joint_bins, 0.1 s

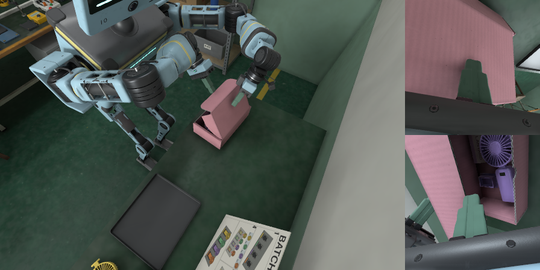R joints 140 -8 -97 105 -111 95 28, 443 104 968, 66 -5 -75, -75 6 -66, 0. L joints 127 31 -90 78 122 -84 60, 556 105 956, -22 -43 -87, 28 -89 37, 0. Torso joints 354. Base. Camera 723 -425 1596, -26 44 -86, 84 55 2

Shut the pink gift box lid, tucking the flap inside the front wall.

122 126 123 129 117 131 131 1 127 130 128 132 127 130 125 0 128 128 128 128
